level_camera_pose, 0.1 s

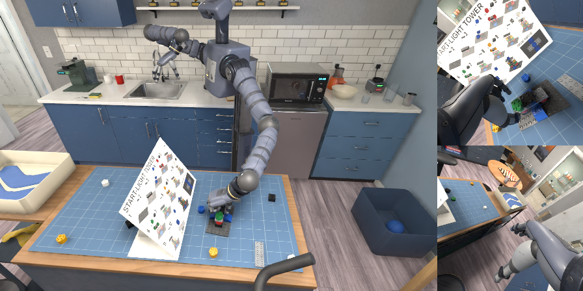R -273 372 1148, 0 100 0, -91 0 -41, 96, tips 15 -12 123, 21 106 124, 4 106 125, -13 107 122, -28 104 102. L -3 711 566, 0 100 0, 98 0 -22, 30, tips 15 -16 125, 15 -78 125, 7 -43 74, -10 -41 66, -21 -39 60. Base. Camera 819, 0 57 82, 100 1 0
R432593537500600500409500459096t500500500i500500500m500500500r500500500l500500500 L499678392500600500598500478030t500500500i500500500m500500500r500500500l500500500 B500500500

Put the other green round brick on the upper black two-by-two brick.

L499666391499600498598501478030m500500499
